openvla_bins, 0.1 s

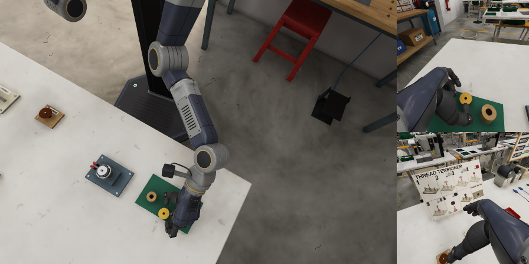R -545 -200 499, 16 80 58, -96 27 -12, 96, tips 15 -12 123, 21 106 124, 4 106 125, -13 107 122, -28 104 102. L -95 233 649, -62 33 72, -10 -94 34, 25, tips 16 -19 107, 16 -75 107, 6 -44 74, -10 -40 66, -21 -39 60. Base. Camera 724, 9 -35 -93

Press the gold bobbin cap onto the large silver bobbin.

128 128 128 128 128 128 255 128 128 128 128 128 128 128 128 128 128 128 128 128 128 128 126 130 134 128 128 128 66 128 128 128 128 128 128 128 128 128 128 128 128 128 128 128 128 128 128
